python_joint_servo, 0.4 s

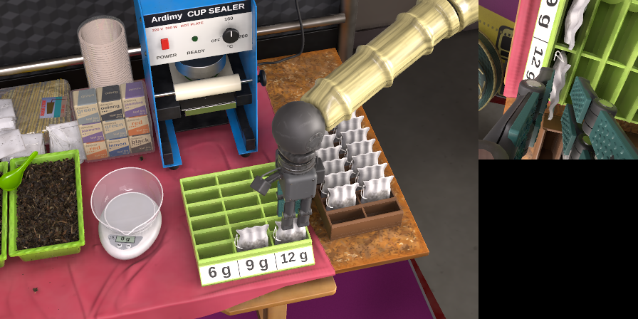R joints 123 48 59 122 105 75 25, 609 -191 109, 1 -1 -100, 66 -75 1, 20. Torso joints 422. Base. Camera 235 639 1274, 34 -58 -74, -87 -48 -2
arm.servo_j([2.138, 0.839, 1.030, 2.131, 1.827, 1.314, 0.436])
arm.gripper.move(0.020)
torso.move(0.422)
base.move(0.000, 0.000, 0.000)

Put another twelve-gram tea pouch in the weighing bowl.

arm.servo_j([2.202, 0.985, 1.022, 2.183, 1.836, 1.395, 0.344])
